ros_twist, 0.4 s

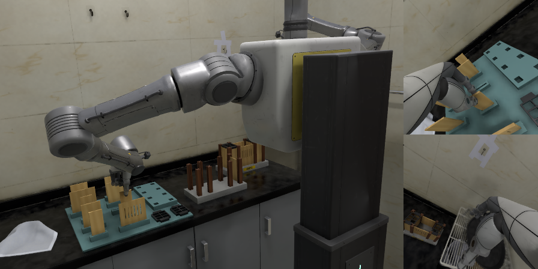R 634 -479 533, 0 0 -100, 99 -14 0, 104, tips 9 -10 133, 25 112 135, 7 113 135, -11 113 131. L 577 367 126, 0 0 -100, -100 0 0, 0, tips 17 -42 134, 25 -56 135, 7 -47 77, -11 -43 69. Base. Camera -608 692 647, 84 -48 -25, -51 -86 -5

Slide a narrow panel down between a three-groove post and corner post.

right_twist: {linear: {x: -0.001, y: 0.000, z: 0.001}, angular: {x: 0.00, y: 0.00, z: 0.00}}
right_gripper: {position: 0.104}
right_thumb: {thumb_x: 0.000, thumb_y: 0.000, thumb_z: 0.000}
right_index: {index_x: 0.000, index_y: 0.000, index_z: 0.000}
right_middle: {middle_x: 0.000, middle_y: 0.000, middle_z: 0.000}
right_ring: {ring_x: 0.000, ring_y: 0.000, ring_z: 0.000}
left_twist: {linear: {x: -0.007, y: -0.154, z: 0.122}, angular: {x: -0.01, y: -0.03, z: 0.00}}
left_gripper: {position: 0.000}
left_thumb: {thumb_x: 0.003, thumb_y: -0.001, thumb_z: -0.003}
left_index: {index_x: -0.001, index_y: 0.003, index_z: -0.001}
left_middle: {middle_x: 0.000, middle_y: 0.000, middle_z: -0.011}
left_ring: {ring_x: 0.000, ring_y: 0.000, ring_z: -0.011}
cmd_vel: {linear: {x: 0.000, y: 0.000}, angular: {z: 0.000}}
